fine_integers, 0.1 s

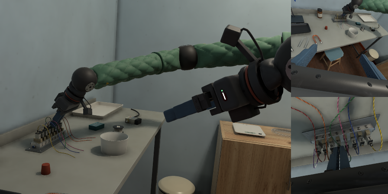R 1066 -26 72, 56 -6 -83, 9 100 -1, 5. L 591 381 263, 67 -57 -48, -62 -78 8, 110. Camera 618 873 366, 12 -98 -18, -99 -14 7
106591,-2577,7214,1105,25473,-476,451,59133,38052,26253,22916,-7338,13158,11000

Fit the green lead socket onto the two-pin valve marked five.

106594,-2549,7005,1079,25493,-443,0,59139,38081,26244,22917,-7346,13169,11000
